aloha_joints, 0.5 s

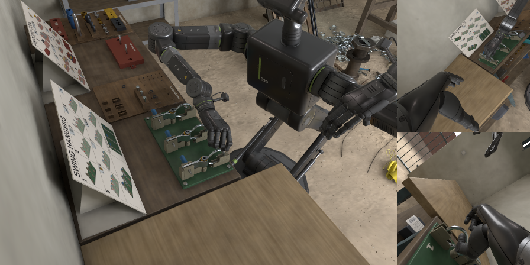R joints 106 34 -101 117 49 -19 25, 472 79 72, 39 41 -83, 5 89 46, 13, tips 17 27 107, 17 67 108, 7 43 74, -10 41 66, -22 40 59. L joints 128 80 -55 108 115 -109 12, 327 367 311, 0 0 -100, -87 49 0, 96, tips 15 12 123, 21 -106 124, 4 -106 125, -13 -107 122, -28 -104 102. Torso joints 169. Base. Camera 999 546 861, -48 -52 -71, -75 67 2
[2.232, 1.399, -0.954, 1.885, 1.998, -1.903, 0.207, 1.00, 0.015, 0.012, 0.123, 0.021, -0.106, 0.124, 0.004, -0.106, 0.125, -0.013, -0.107, 0.122, -0.028, -0.104, 0.102, 1.858, 0.595, -1.754, 2.041, 0.859, -0.337, 0.441, 0.14, 0.017, 0.027, 0.107, 0.017, 0.067, 0.108, 0.007, 0.043, 0.074, -0.010, 0.041, 0.066, -0.022, 0.040, 0.059, 0.169, 0.000, 0.000, 0.000]

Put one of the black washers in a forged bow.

[2.242, 1.406, -0.975, 1.886, 1.999, -1.894, 0.200, 1.00, 0.015, 0.012, 0.123, 0.021, -0.106, 0.124, 0.004, -0.106, 0.125, -0.013, -0.107, 0.122, -0.028, -0.104, 0.102, 2.400, 0.598, -2.272, 2.074, 1.382, -0.006, 0.234, 0.15, 0.017, 0.026, 0.107, 0.017, 0.067, 0.108, 0.007, 0.043, 0.074, -0.010, 0.041, 0.065, -0.021, 0.039, 0.060, 0.170, 0.000, 0.000, 0.000]
